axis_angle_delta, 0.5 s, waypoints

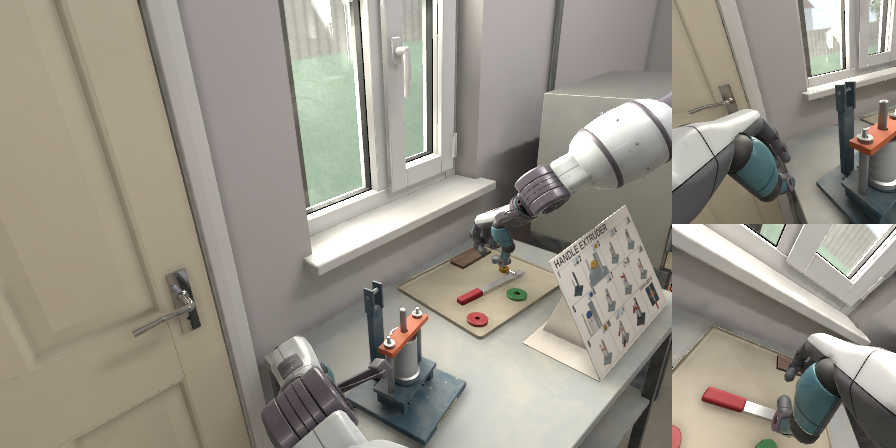R 583 -692 81, 2 -2 -100, 64 -77 3, 14, tips 24 34 133, 26 83 135, 9 54 93. L 833 -164 116, 0 -48 -88, -79 54 -30, 20, tips 22 -38 153, 30 -78 154, 6 -78 155. Base. Camera 575 329 663, 34 -84 -42, -94 -33 -9

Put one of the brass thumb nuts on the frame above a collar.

right position: -4.5 -13.9 -4.5; rotation: -0.03 -0.03 -1.00 12.3; thumb: 0.0 0.0 0.0; index: 0.0 0.0 0.0; middle: 0.0 0.0 0.0
left position: 0.0 0.0 0.0; thumb: 0.0 0.0 -0.1; index: 0.0 -0.1 0.0; middle: -0.1 0.0 0.0
base: 0.0 0.0 0.0
